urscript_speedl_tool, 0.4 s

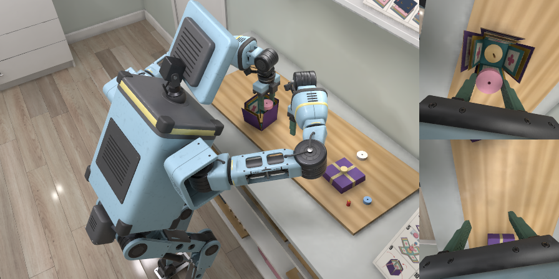R 247 1111 1181, 0 100 1, 72 0 69, 79. L 138 1129 1348, 2 100 0, 73 -1 68, 51. Base. Camera 1267, -6 70 71, 100 8 0

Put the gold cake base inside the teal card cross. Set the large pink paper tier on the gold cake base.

speedl(in_tool([0.000, 0.000, 0.000, 0.00, 0.00, 0.00]), a=5) # right
rq_move(72) # right
speedl(in_tool([0.054, 0.011, 0.005, 0.00, 0.00, 0.00]), a=5) # left
rq_move(142) # left
set_base([0.000, 0.000, 0.000])
